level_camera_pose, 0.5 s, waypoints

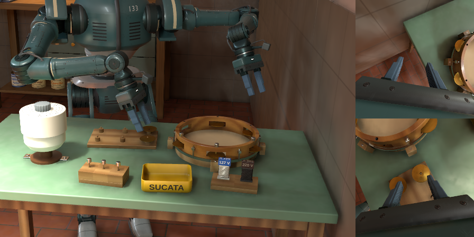R -91 549 1392, 39 91 -12, -28 -1 -96, 59. L 289 491 1593, 33 88 -33, -69 -1 -72, 55. Base. Camera 612, 1 35 94, 100 -3 0
R477637598539591488472499404059 L572623648533588467431499428055 B500500500

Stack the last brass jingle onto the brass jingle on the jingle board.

R479645593539591488473499404059
